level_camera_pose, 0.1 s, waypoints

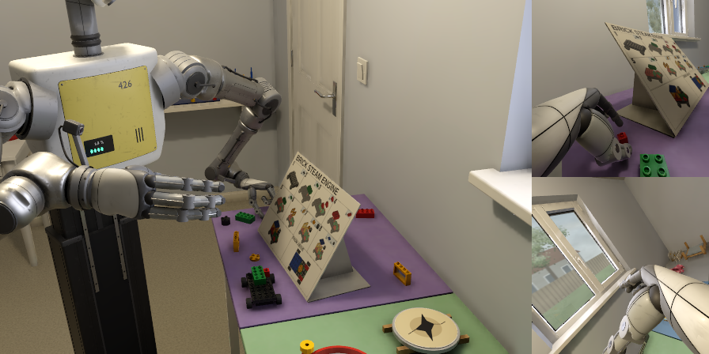R -115 324 721, 85 25 47, 52 -17 -84, 104, tips 9 -10 133, 25 112 135, 7 113 135, -11 113 131. L -23 852 1649, 28 79 -55, -91 40 12, 21, tips 14 -25 134, 16 -76 135, 7 -48 76, -11 -43 70. Base. Camera 879, -1 40 92, 100 4 0
R471581430585525547552483416104t500500500i500500500m500500500r500500500 L494713662528579445409540512021t500500500i500500500m500500500r500500500 B500500500

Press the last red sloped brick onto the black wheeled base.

L493711664528579445409540512022t500501500m500500503
